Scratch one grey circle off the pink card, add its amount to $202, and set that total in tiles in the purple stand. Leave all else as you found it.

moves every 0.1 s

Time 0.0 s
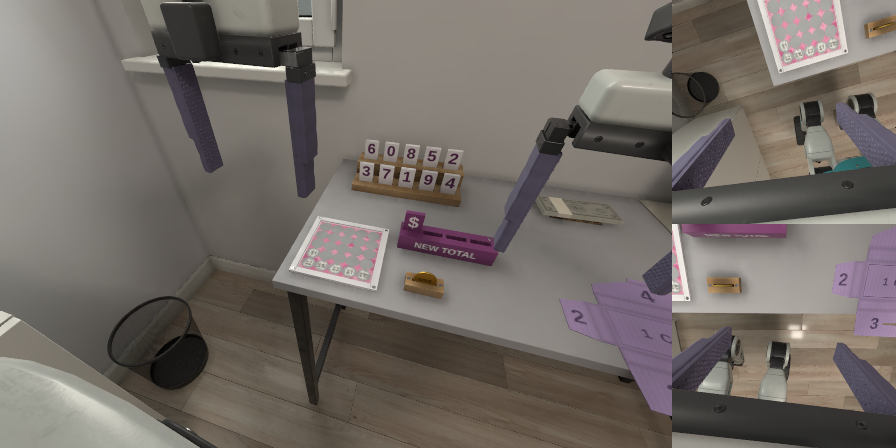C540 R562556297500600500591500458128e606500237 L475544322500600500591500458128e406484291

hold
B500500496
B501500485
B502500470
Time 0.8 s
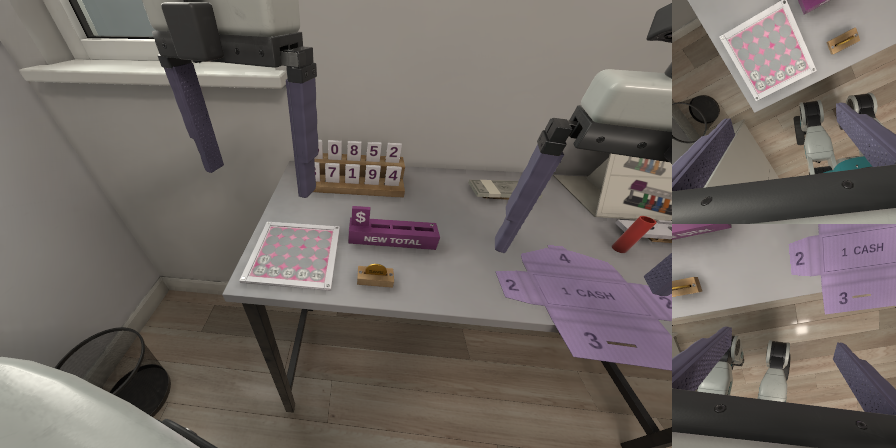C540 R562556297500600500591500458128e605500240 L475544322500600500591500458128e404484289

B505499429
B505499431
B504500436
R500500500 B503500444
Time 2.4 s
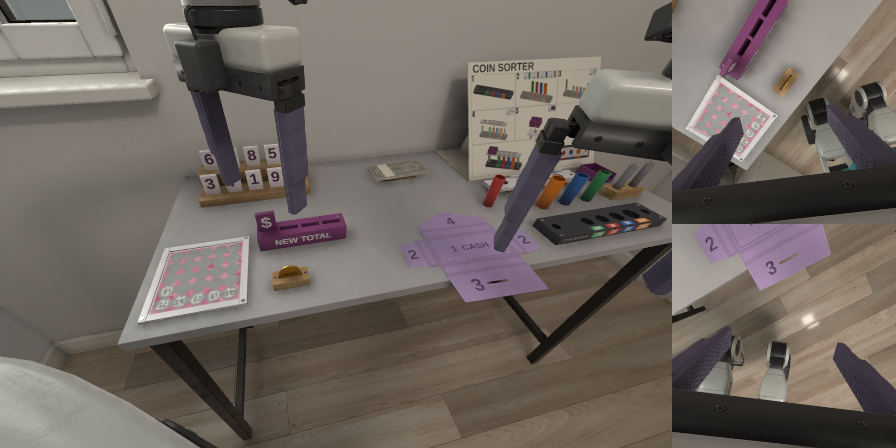C540 R562556297500600500591500458128e606500237 L475552322500600500582500443095e406486294

L503524502500517500481
L503523502500517500484
L503523502500517500500
L503524502500517500485
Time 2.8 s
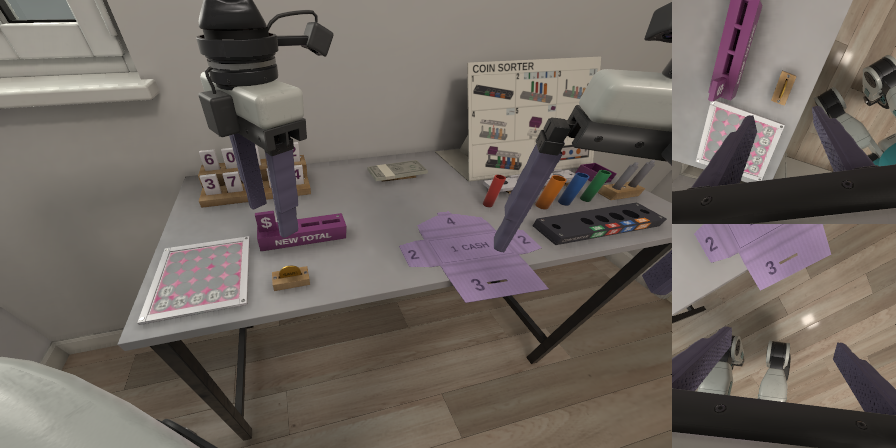C540 R562556297500600500591500458128e606500237 L477562323500600500564500423061e406490298

L503524502500516500500
L503523502500516499485
L503523502500517499500
L502524502501517500485
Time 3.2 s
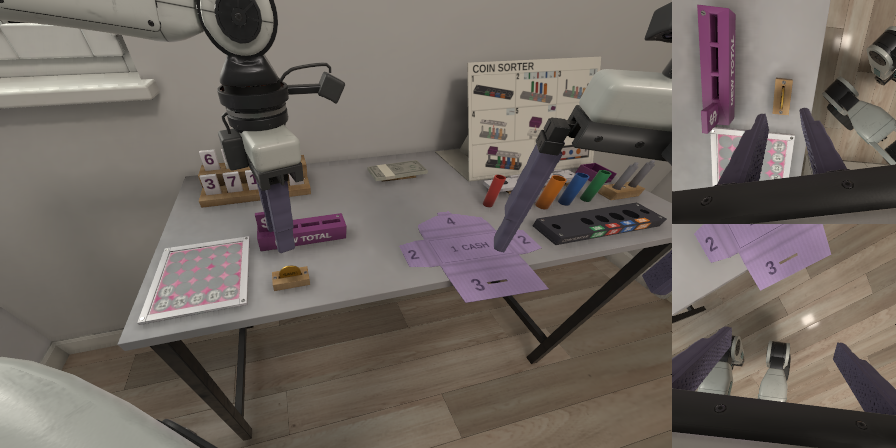C540 R562556297500600500591500458128e606500237 L478573324500600500542500409031e406494303

L502523502501517500500
L502523501500516500500
L502521501500511500500
L501517501500507500500
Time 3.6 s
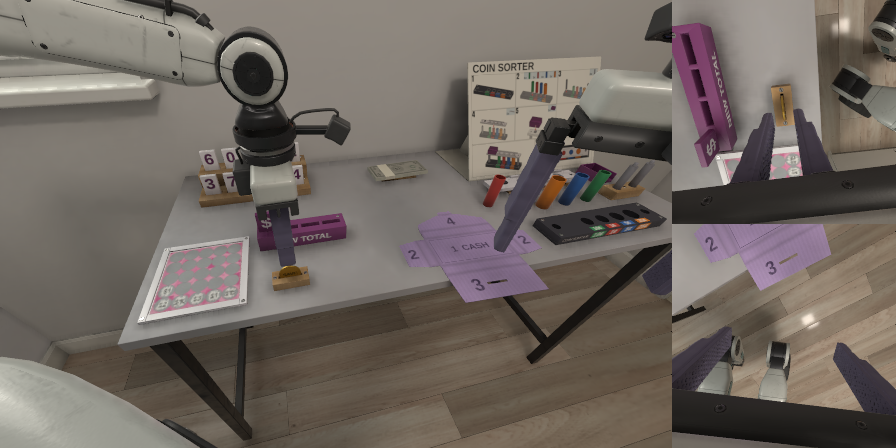C540 R562556297500600500591500458128e606500237 L479583325500600500522500402025e408498306

L500509500
L500503500
hold
hold
L500505500
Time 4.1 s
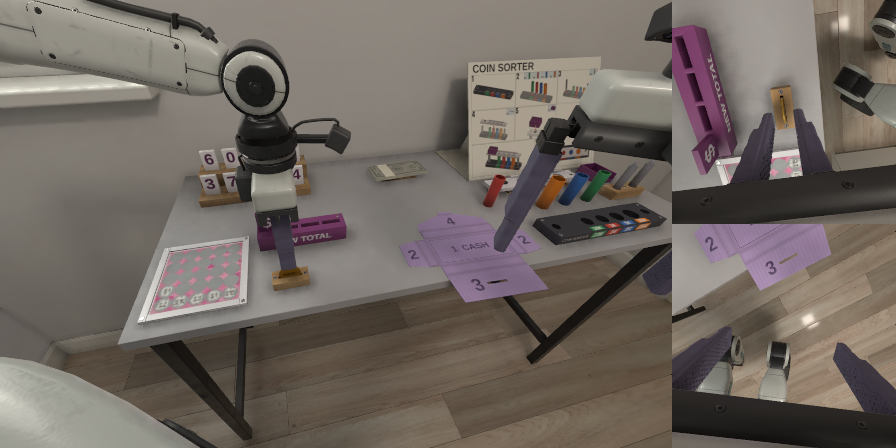C540 R562556297500600500591500458128e606500237 L479584325500600500521500402025e408499307

L500512500e499507504
L500516501
L500517501
L499516500
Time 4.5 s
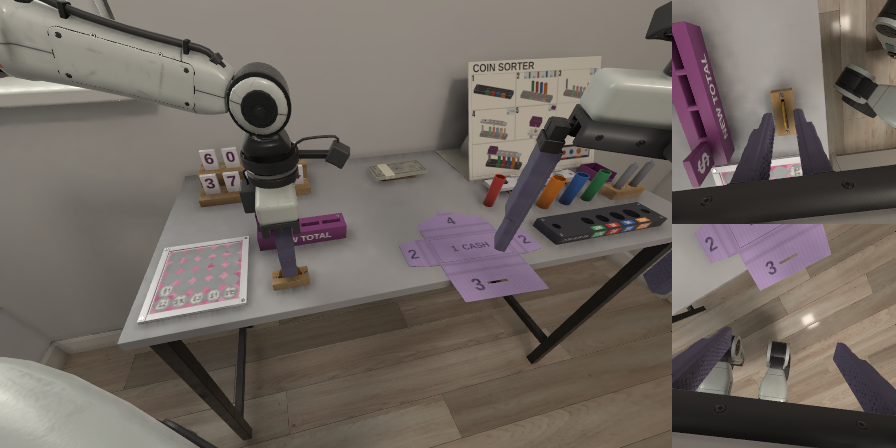C540 R562556297500600500591500458128e606500237 L479590325500600500521500402025e409501309

L500513499
L500506500
L500501500
L500500500
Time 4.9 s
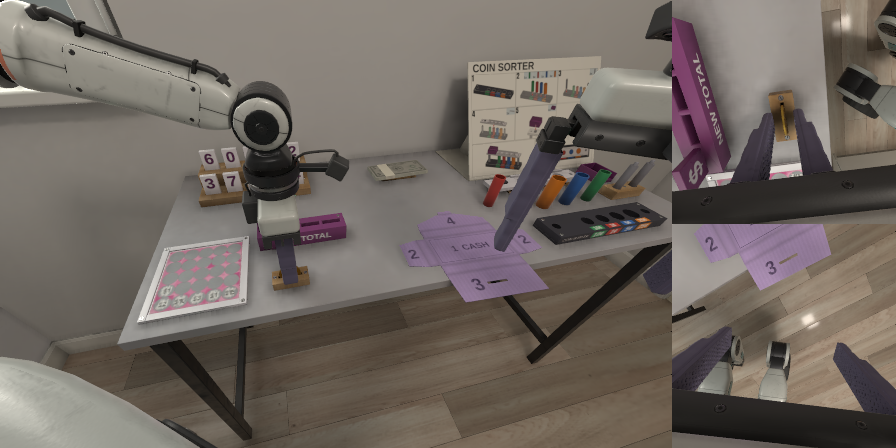C540 R562556297500600500591500458128e606500237 L479594325500600500521500402025e409502310

L500500500500500500475
hold
hold
hold
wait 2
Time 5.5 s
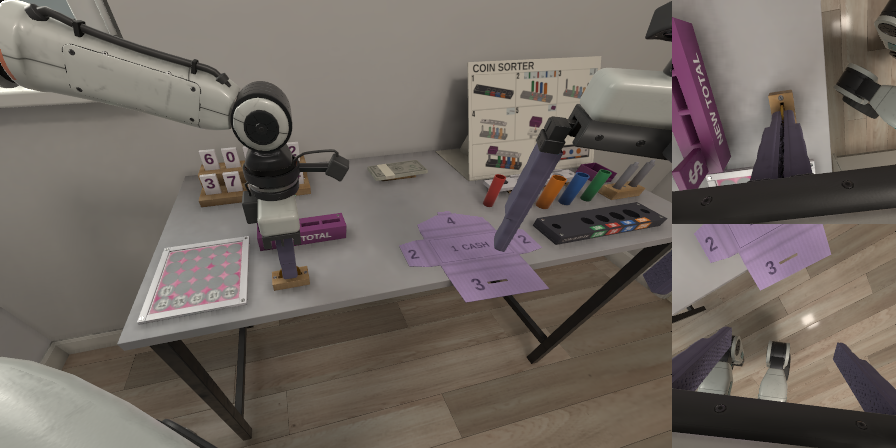C540 R562556297500600500591500458128e606500237 L479594325500600500521500402002e409502310

hold
hold
L500491500
L499481500
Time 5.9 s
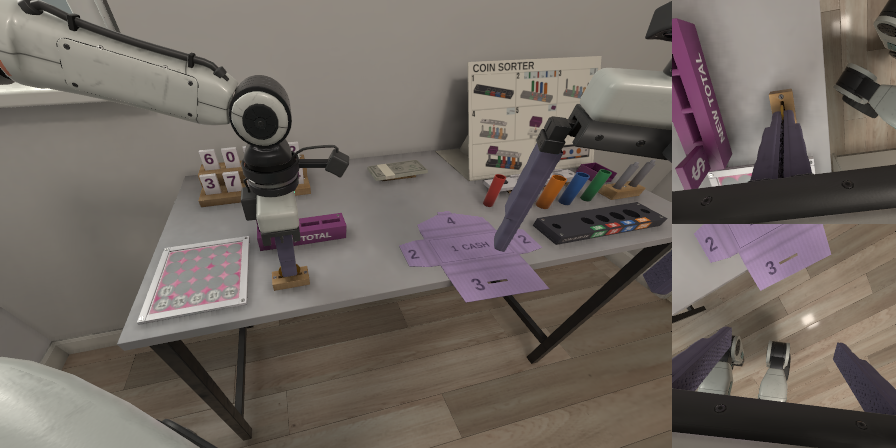C540 R562556297500600500591500458128e606500237 L479591325500600500521500402002e409502309

L493473499
L484471499
L471482499
L459496498
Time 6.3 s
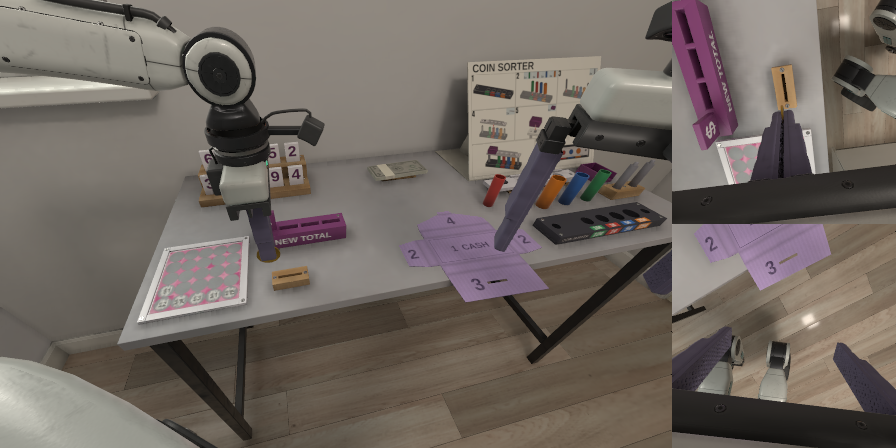C540 R562556297500600500591500458128e606500237 L469582325500600500521500402002e400502304

L453506498
L452510498
L456515498
L464519498
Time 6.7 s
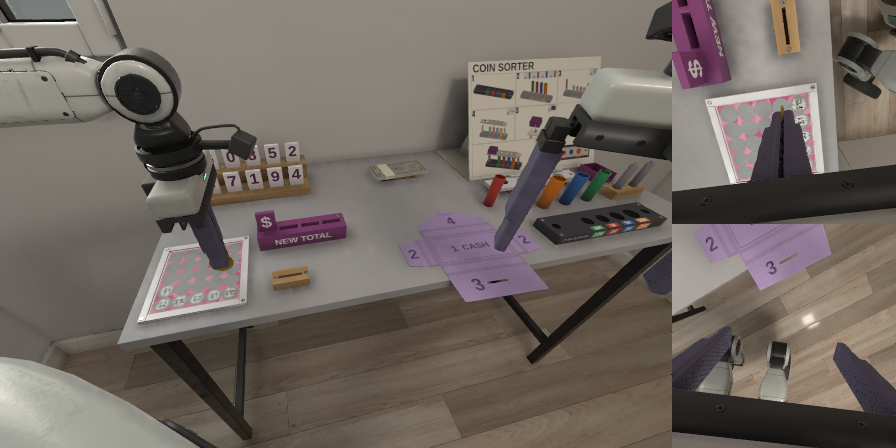C540 R562556297500600500591500458128e606500237 L451586324501600500521500402002e382517294

L477519499
L490517499
L497510500
hold
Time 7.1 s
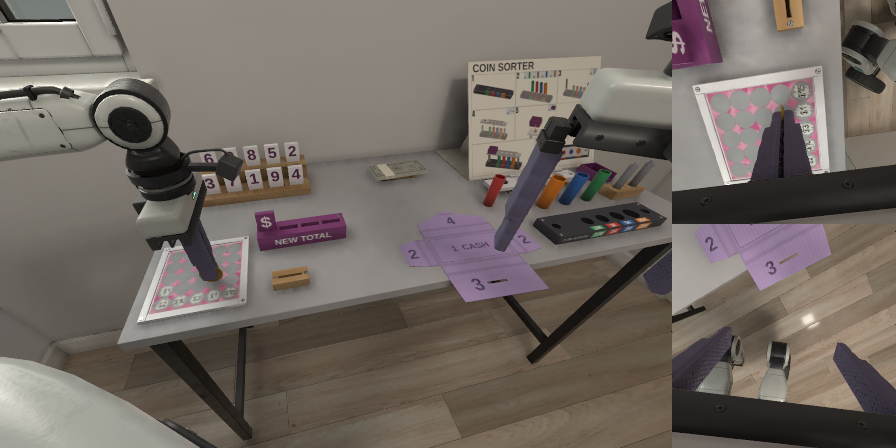C540 R562556297500600500591500458128e606500237 L445593324500600500521500402002e377526291

L500500500
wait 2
L500503500
L500506501
L500505501
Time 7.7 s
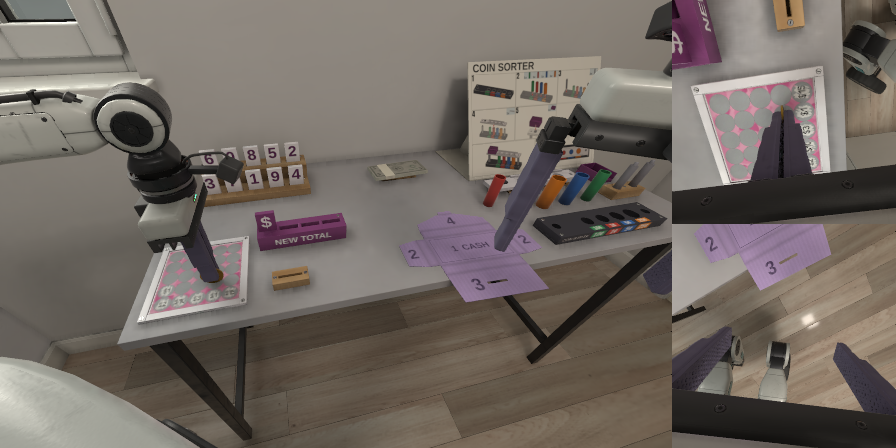C540 R562556297500600500591500458128e606500237 L445594324500600500521500402002e377526291

L499503501
L498503500
L497503498
L499503496500500500500
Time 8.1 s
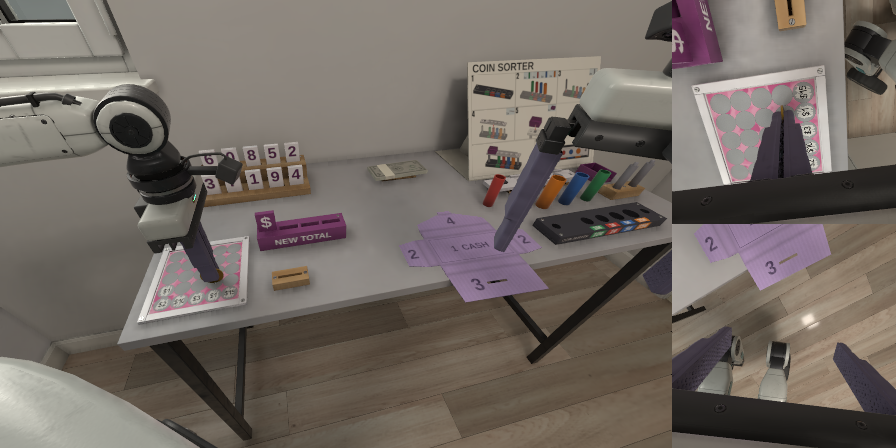C540 R562556297500600500591500458128e606500237 L444594324500600500521500402002e377527291

L502503496
L504503499
L504503503
L500502505
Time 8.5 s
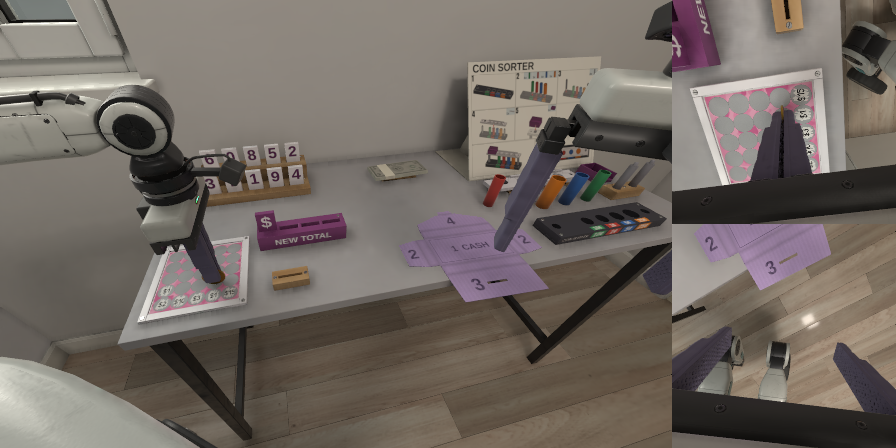C540 R562556297500600500591500458128e606500237 L446594324500600500521500402002e378525292

L495503505
L493503500
L494503495
L499503492
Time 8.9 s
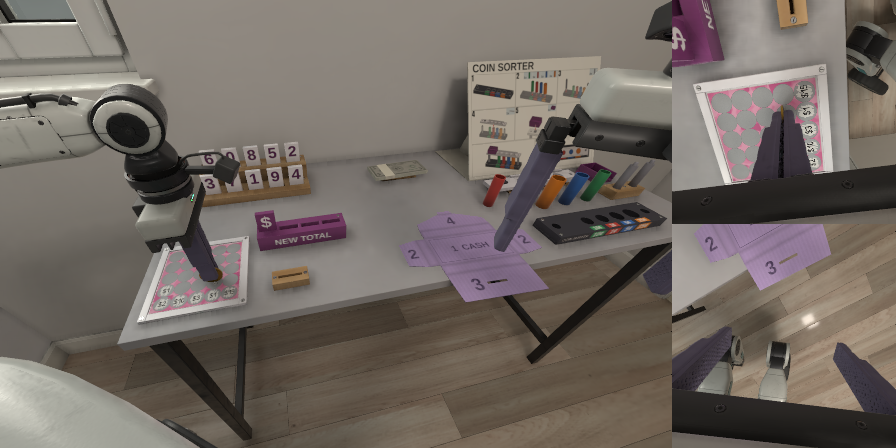C540 R562556297500600500591500458128e606500237 L444594324501600501521501402002e376529290

L505503493
L507503499
L507503505
L501503508
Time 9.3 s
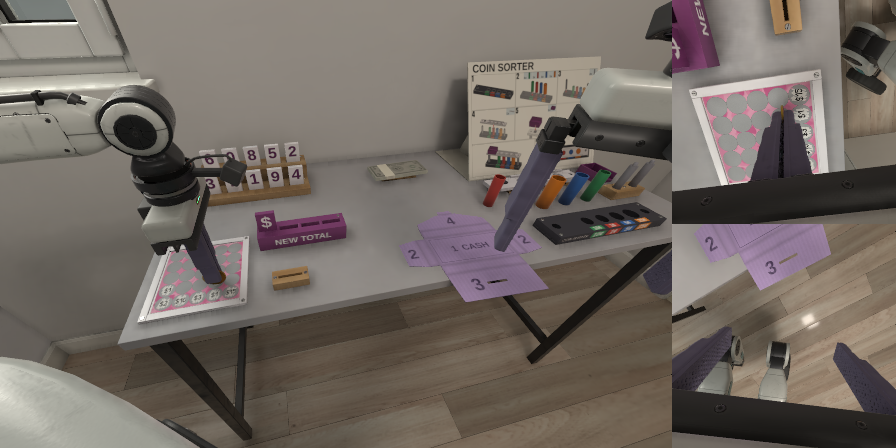C540 R562556297500600500591500458128e606500237 L446594324500600500521500402002e378524292

L495503508
L491503503
L490503497
L494503492
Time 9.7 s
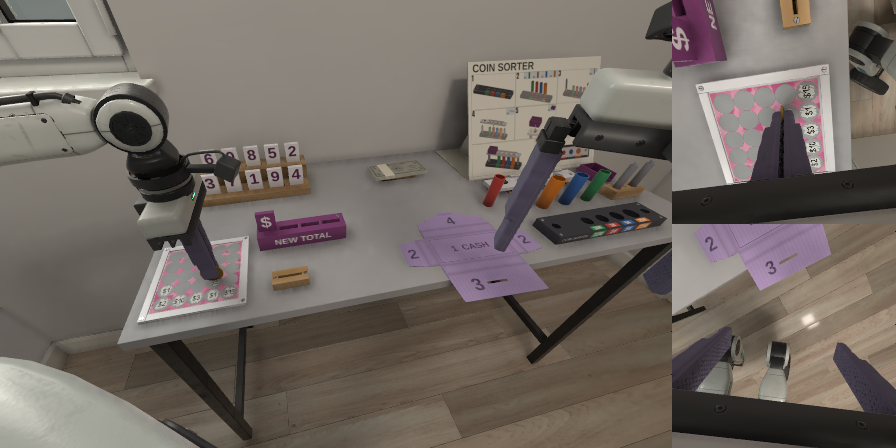C540 R562556297500600500591500458128e606500237 L444594325501600501521500402002e376528290

L499503489
L505503491
L510503495
L510503502
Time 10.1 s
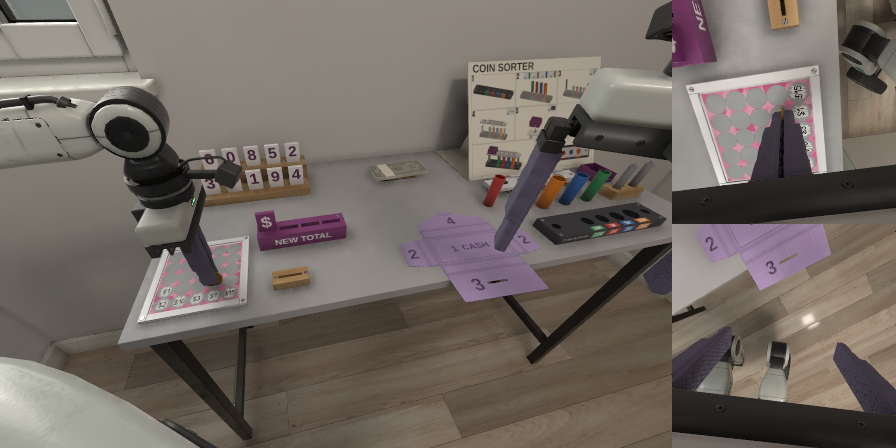C540 R562556297500600500591500458128e606500237 L446594322500600501521501402002e377526291

L507502508
L500503511
L495502510
L490502505
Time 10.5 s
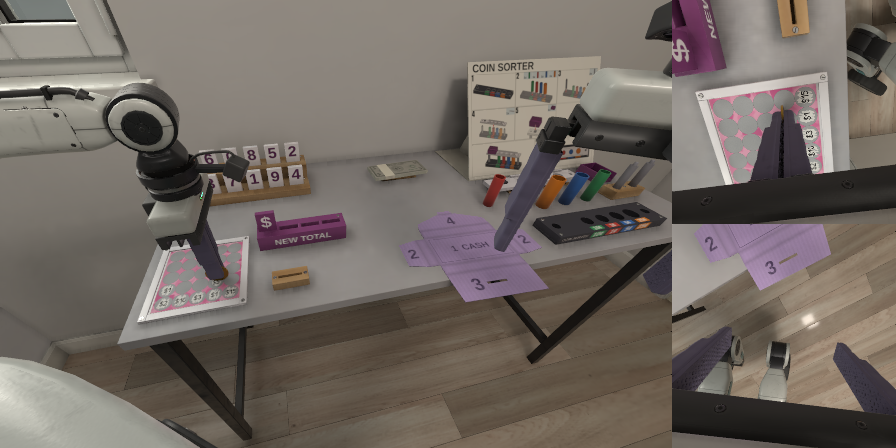C540 R562556297500600500591500458128e606500237 L446594326500600500521500402002e379523293

L489502500
L491503494
L494503489
L499503488
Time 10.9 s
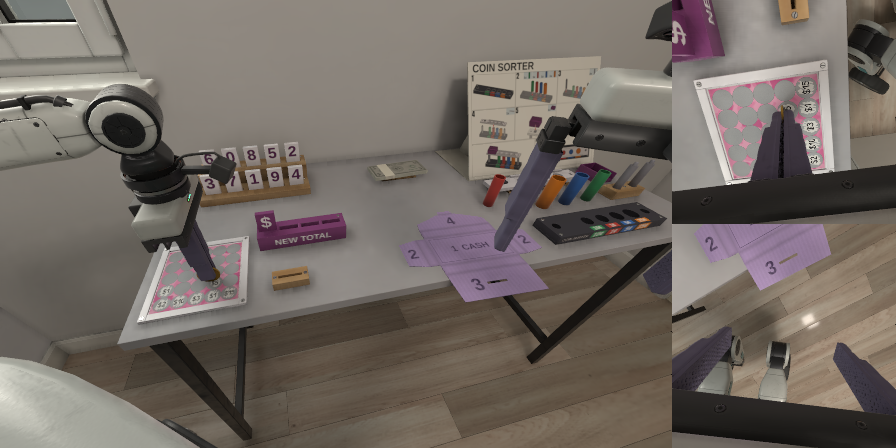C540 R562556297500600500591500458128e606500237 L443594324501600501521501402002e375530289

L505503489
L510503493
L512503499
L510503505
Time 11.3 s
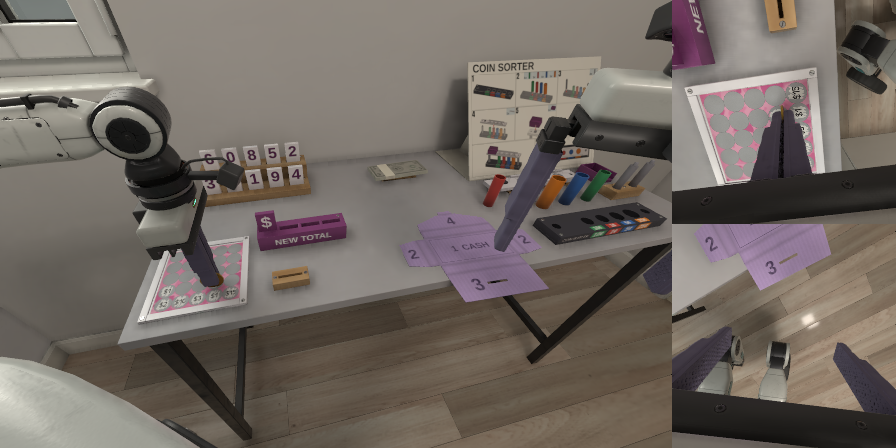C540 R562556297500600500591500458128e606500237 L446594322499600501520501402002e378524292

L506503510
L500503513
L493502512
L488502506
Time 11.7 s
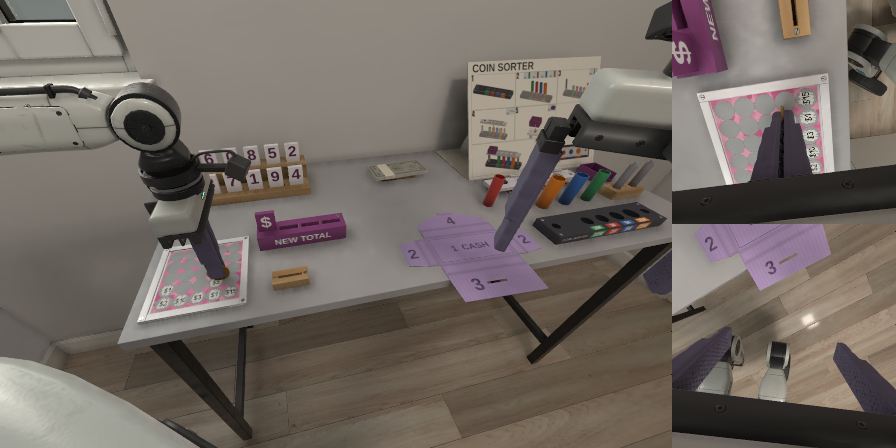C540 R562556297500600500591500458128e606500237 L447594326500600500520500402002e379522293

L486503499
L489503492
L493503487
L500502486
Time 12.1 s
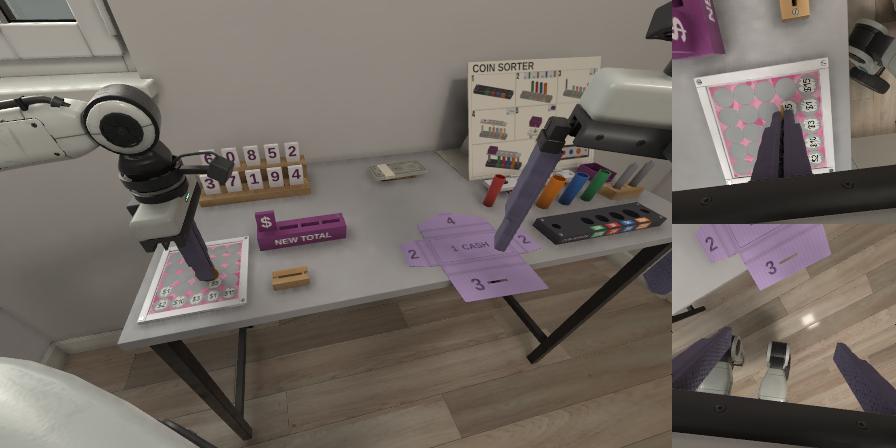C540 R562556297500600500591500458128e606500237 L442594324501600501521501402002e375531289

L507503487
L512502493
L514503500
L511503507
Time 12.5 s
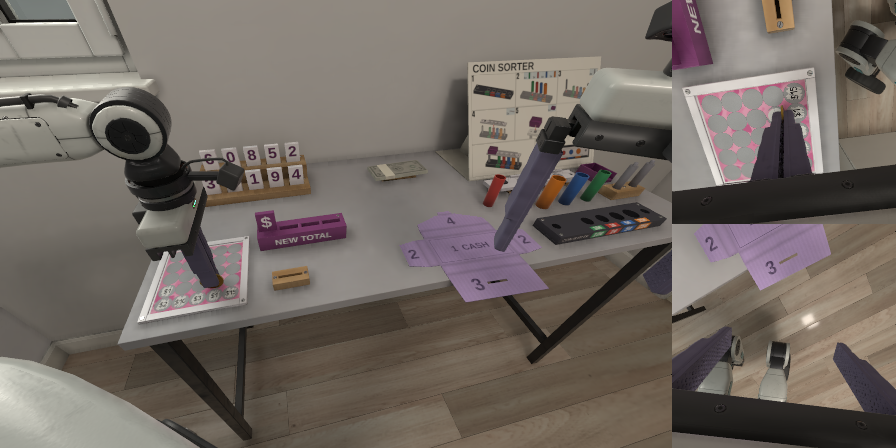C540 R562556297500600500591500458128e606500237 L446594321499600500520500402002e378524292

L506503512
L499502514
L492502513
L487502506
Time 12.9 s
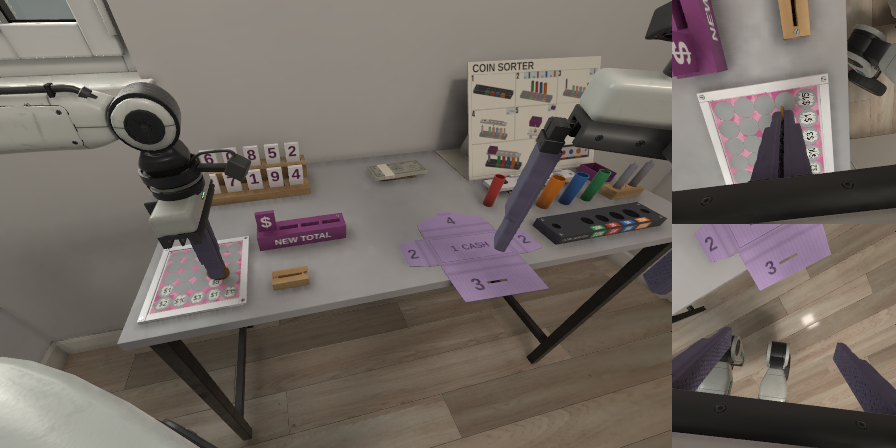C540 R562556297500600500591500458128e606500237 L446594326500600500521500402002e379522293

L486502501
L491502499
hold
hold
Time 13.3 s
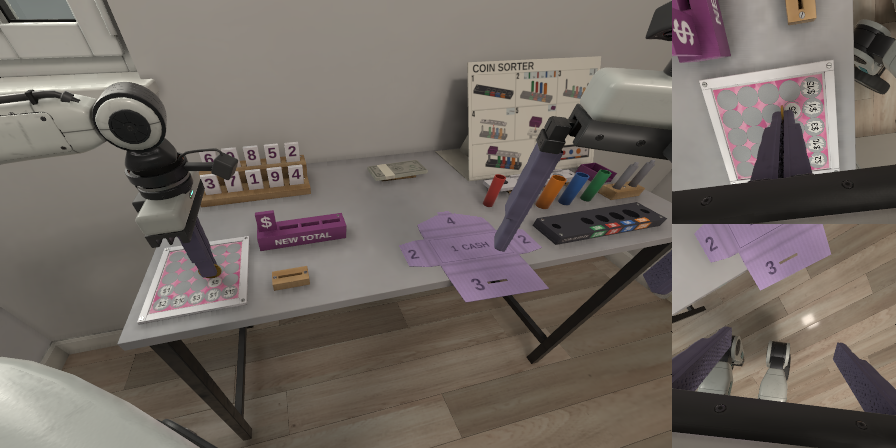C540 R562556297500600500591500458128e606500237 L443594326501600500521500402002e376527290

hold
L499494499
L502485499
L512479500
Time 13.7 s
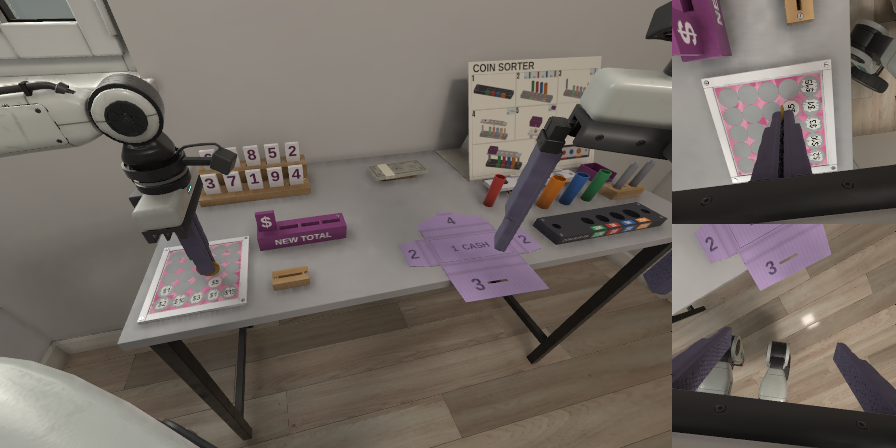C540 R562556297500600500591500458128e606500237 L443591326500600500521500402002e377525290

L524478500
L536484499
L544493499
L548497499
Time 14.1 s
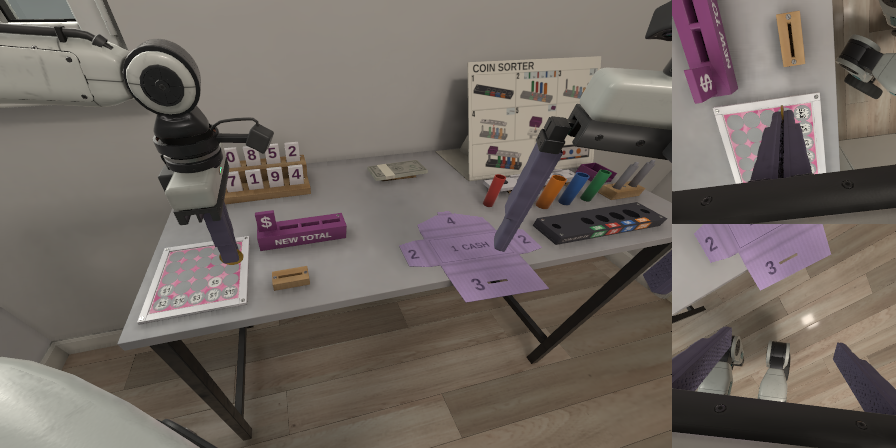C540 R562556297500600500591500458128e606500237 L458584326499600500521500402002e390506297

L548498499
L542503498e536484518
L535508499e530492516
L521512500
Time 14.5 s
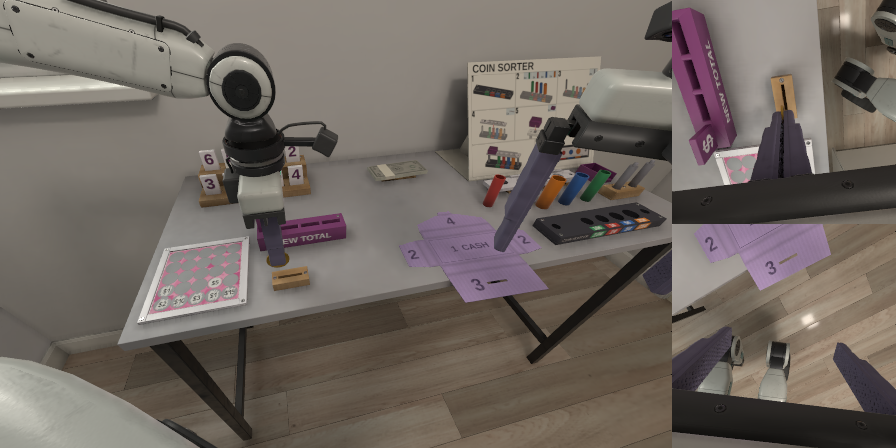C540 R562556297500600500591500458128e606500237 L476586325499600500521500402002e407497305

L509514500
L502509500
hold
hold
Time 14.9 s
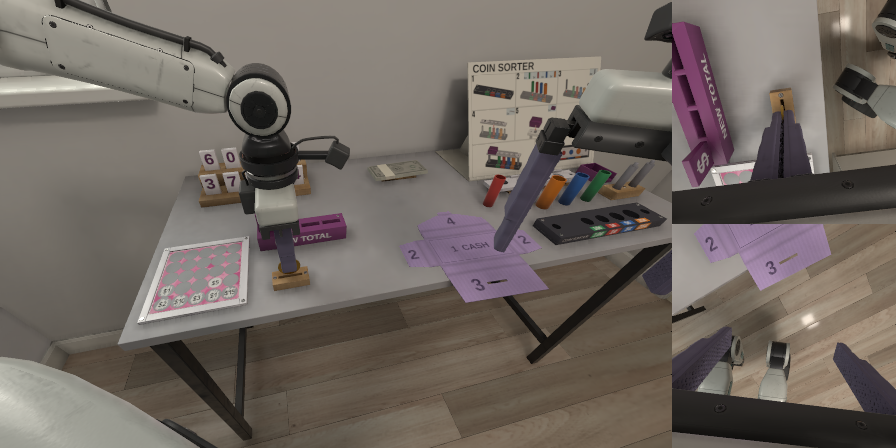C540 R562556297500600500591500458128e606500237 L479589325500600500521500402002e410498307

hold
L499502500
L500503501
L500504500
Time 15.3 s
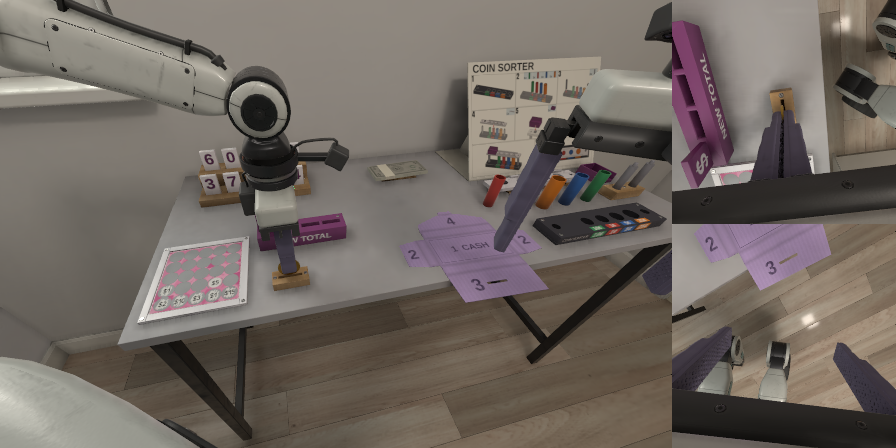C540 R562556297500600500591500458128e606500237 L479590325500600500521500402002e410498307

L500505500
L500506500
L500506500
L500505500
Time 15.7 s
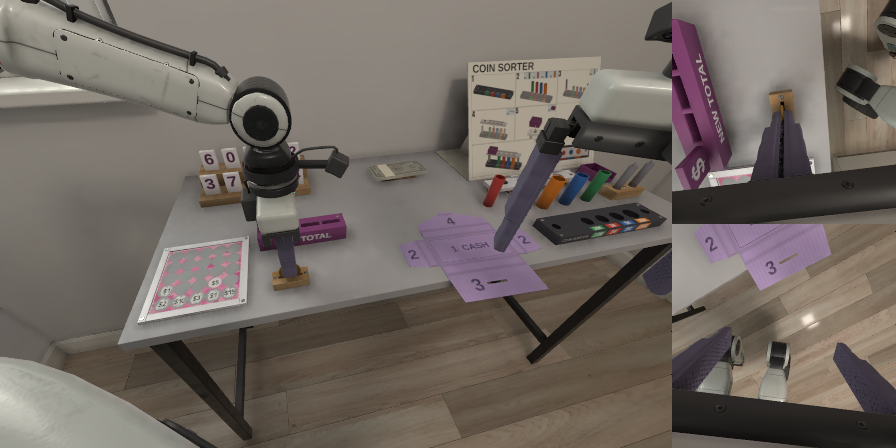C540 R562556297500600500591500458128e606500237 L479593325500600500521500402002e410498308

L500504500
L500503500500500500523
hold
hold
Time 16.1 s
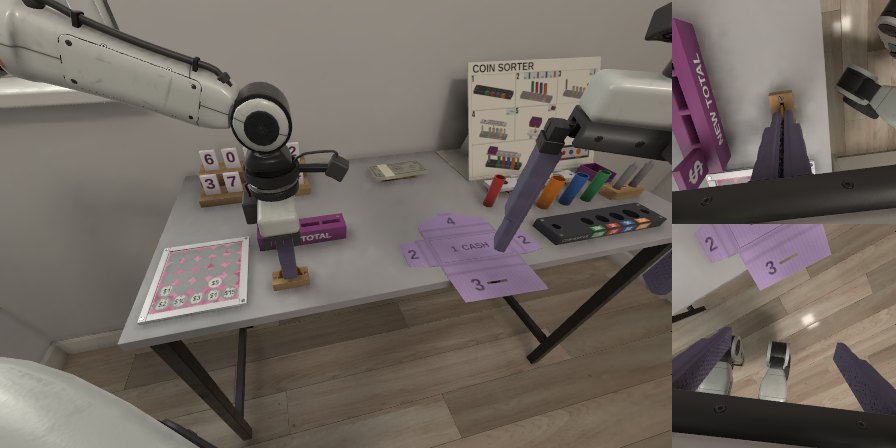C540 R562556297500600500591500458128e606500237 L479594325500600500521500402002e411499308

hold
hold
hold
hold
hold
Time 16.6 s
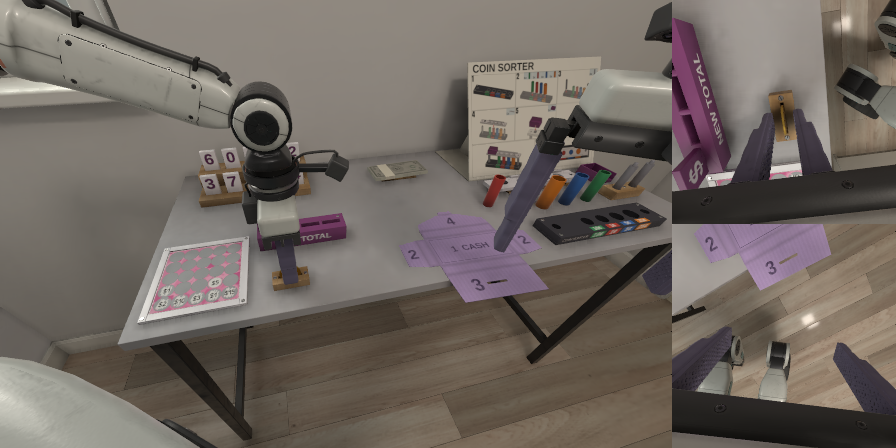C540 R562556297500600500591500458128e606500237 L479594325500600500521500402025e411499308

L500490500
L500479500
L499466501
L497458503
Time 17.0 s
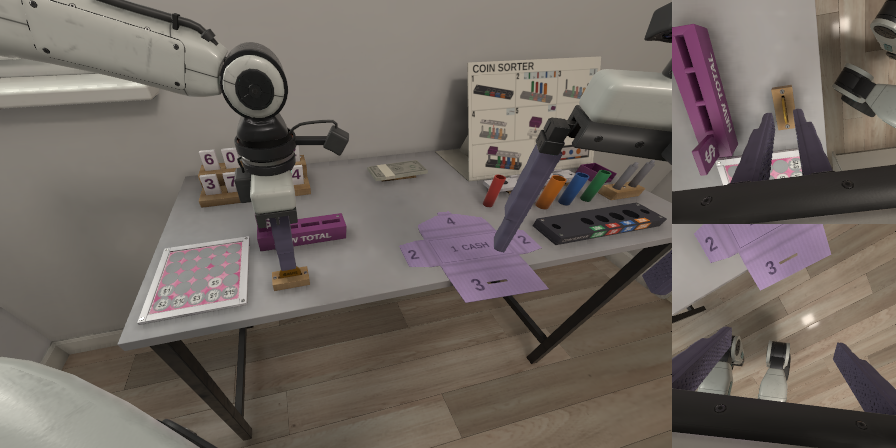C540 R562556297500600500591500458128e606500237 L479585325500600500521500402025e409496306

L488458511500499500500
L479465521500497500500
L471480530499496500500
L466492535500497501500
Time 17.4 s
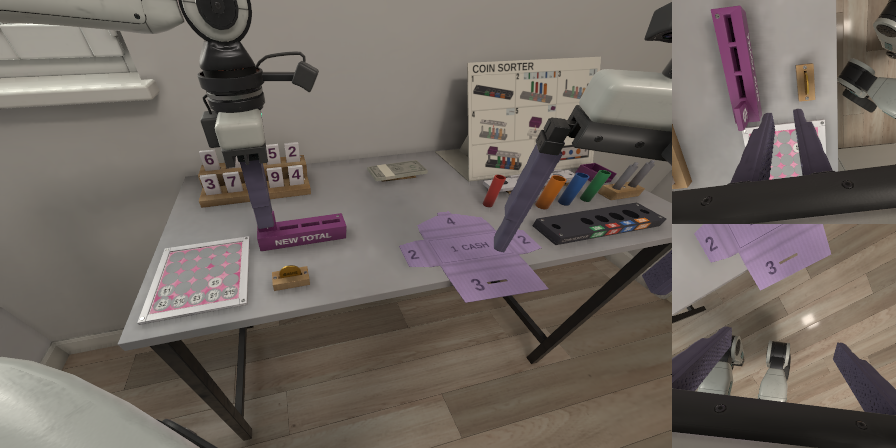C540 R562556297500600500591500458128e606500237 L468570336501600500525499403025e402496301

L463498537500497501500
L463499538500496501500
L463499538501496501500
L464499537501496501500
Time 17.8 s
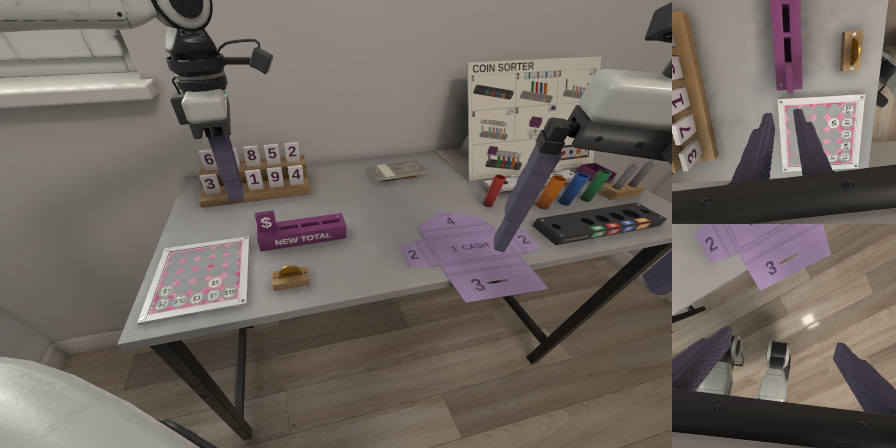C540 R562556297500600500591500458128e606500237 L454569351501600500529499404025e397501301

L464499537501496501500
L464499538501496501500
L463499538500496501500
L464499537500497501500
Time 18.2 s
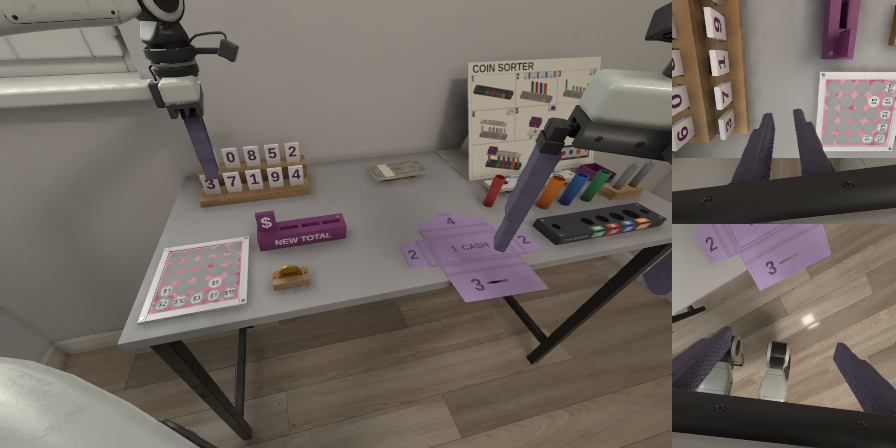C540 R562556297500600500591500458128e606500237 L436568369500600499536499407025e398504304

L466499536501497501500
L469499533501497500500
L477499526501497500500
L485499518
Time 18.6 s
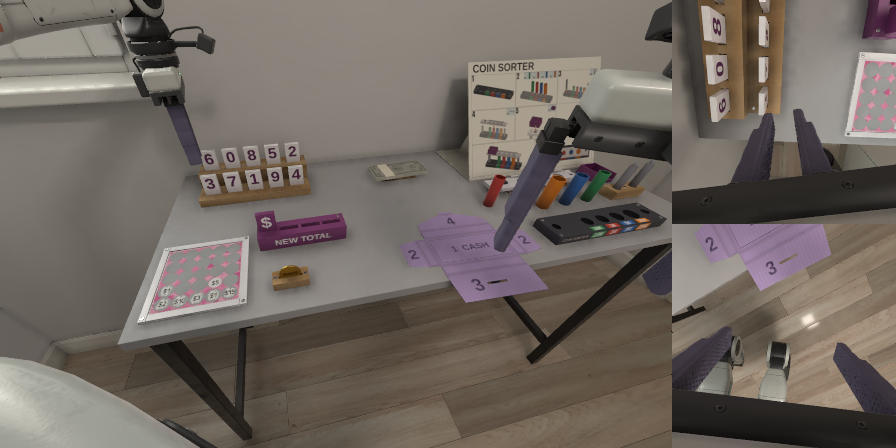C540 R562556297500600500591500458128e606500237 L424568382501600499540499408025e404507309

L493499509
L498500503501500501500
hold
hold
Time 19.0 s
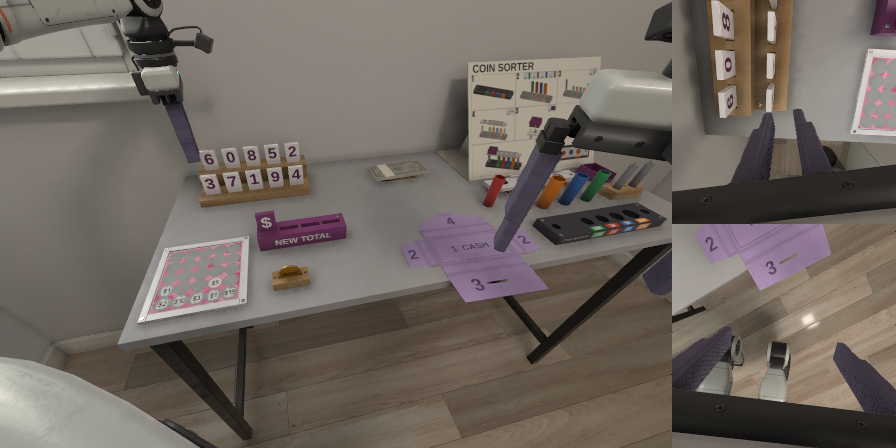C540 R562556297500600500591500458128e606500237 L422568384500600500540500408025e406507311

B504500495
B517500482
L502500501 B532499464
B544498451
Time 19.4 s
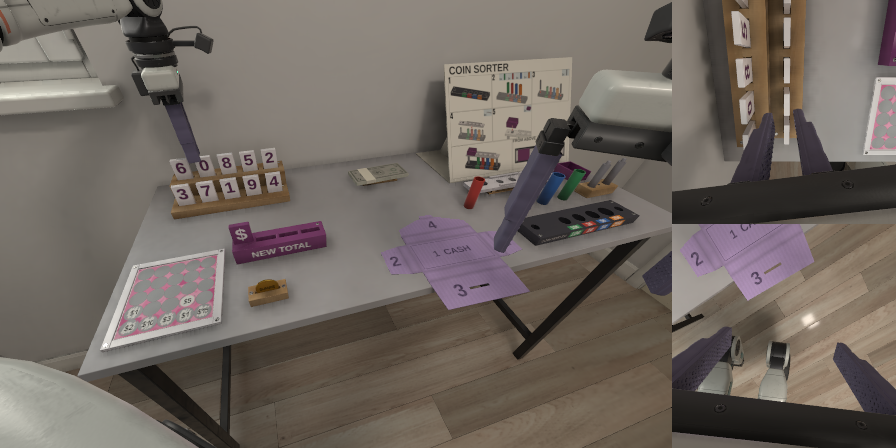C540 R562556297500600500591500458128e605500237 L423568384500600500540500408025e403507306

R502501500 L503501501 B547498448
B541498454
B528499468
R499499499 B511500487
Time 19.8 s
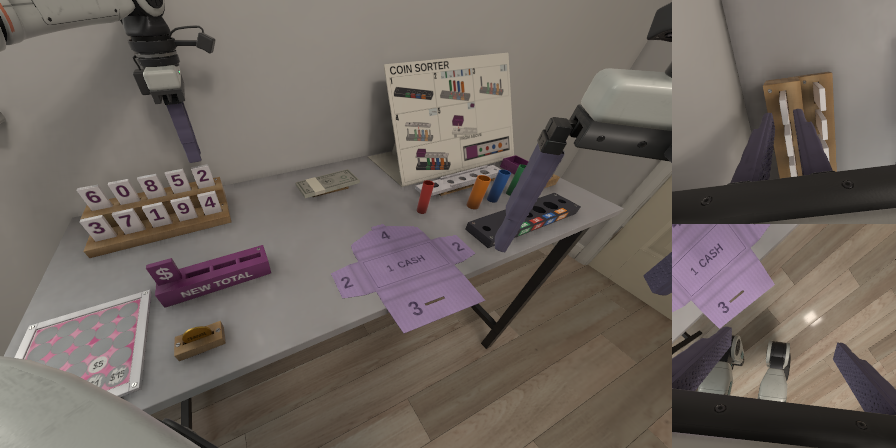C540 R562556297500600500591500458128e605500237 L423568384499600500540500408025e405507309

R498499500 L497499498
hold
R500500500
hold
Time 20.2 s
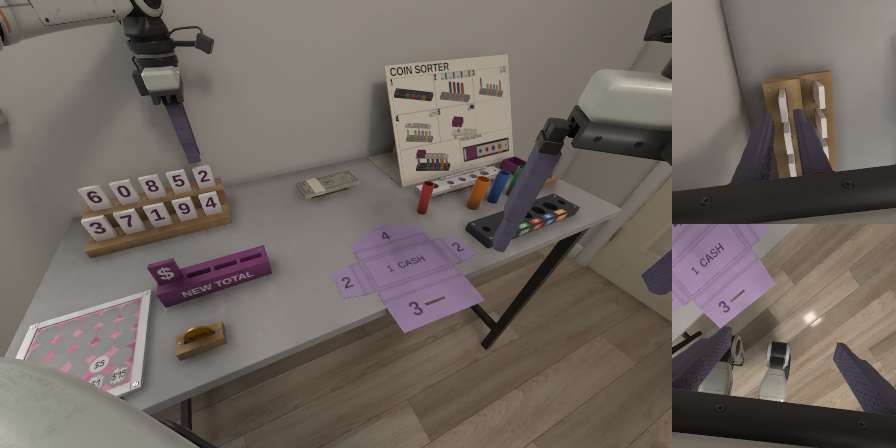C540 R562556297500600500591500458128e606500237 L423568383500600500540500408025e406507310

hold
hold
L502506501
L503513501
L502518501
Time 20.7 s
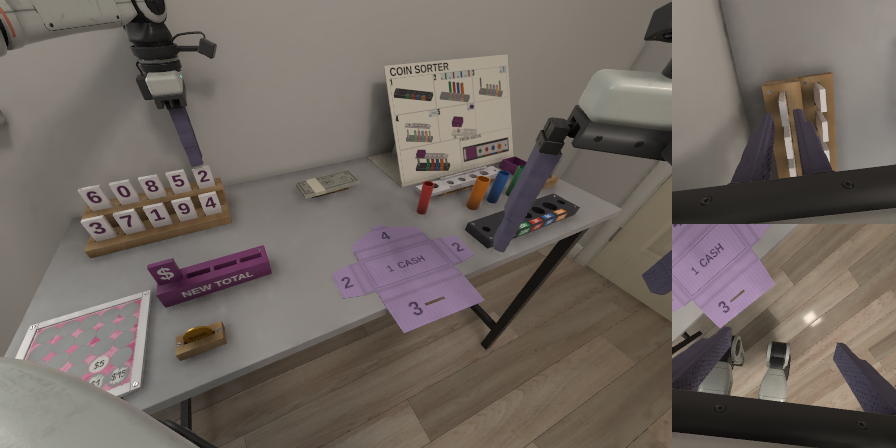C540 R562556297500600500591500458128e606500237 L423570384500600500540500408025e405508311

L501519501
L501517501
L501513500
L500507500
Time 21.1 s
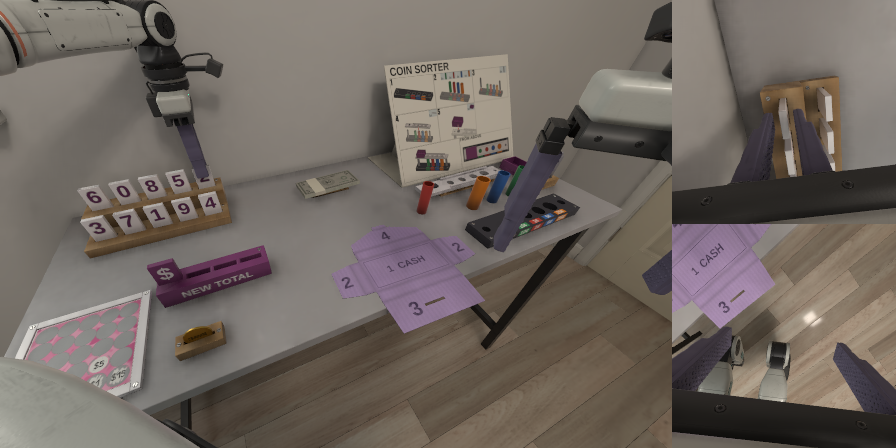C540 R562556297500600500591500458128e606500237 L424578384500600500540500408025e404510311

hold
L500500500
L500500500500501500475
L500500500
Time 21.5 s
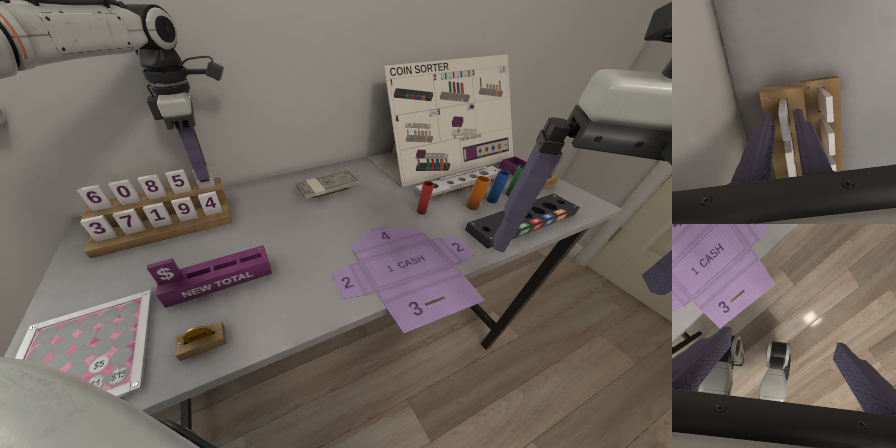C540 R562556297500600500591500458128e606501237 L424578384500600500539500408025e404510311

hold
hold
hold
hold
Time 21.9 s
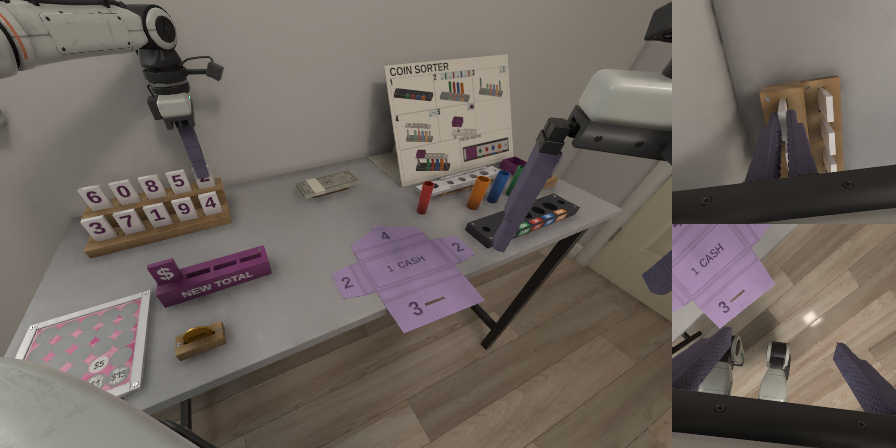C540 R562556297500600500591500458128e606501237 L424578384500600500539500408008e404510311

hold
hold
L500490500
L500478498
L503467492
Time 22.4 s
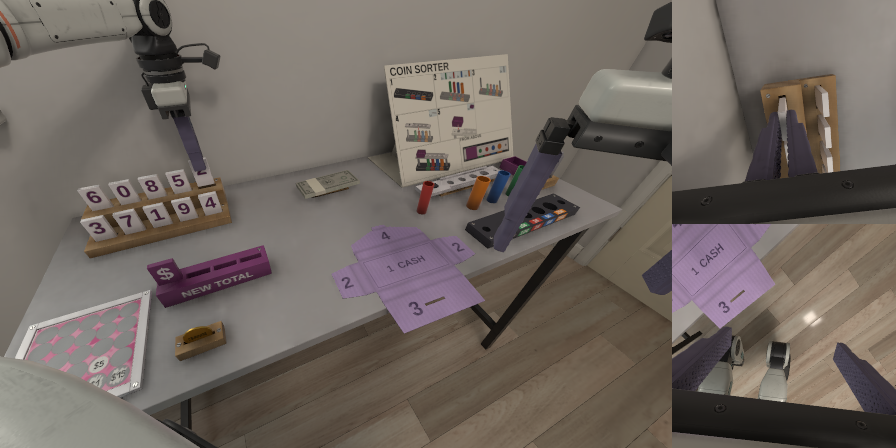C540 R562556297500600500591500458128e606500237 L424572383500600500539500408008e405509311

L505464483
L509475469
L512492456
L513504450
